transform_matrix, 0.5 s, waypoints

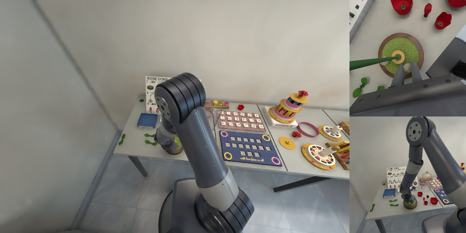R 363 210 55, 24 -18 -95, -61 -79 0, 20. Base. Head 6 50. Camera 17 162 779, 63 6 -77, 10 -100 0
matrix: 0.756 -0.610 0.238 0.363 -0.582 -0.793 -0.182 0.210 0.300 -0.001 -0.954 0.055; gripper: 0.020
base: 0.000 0.000 0.000
head: 0.099 0.878

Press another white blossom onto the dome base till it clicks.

matrix: 0.756 -0.611 0.233 0.363 -0.583 -0.791 -0.184 0.211 0.297 0.003 -0.955 0.057; gripper: 0.031
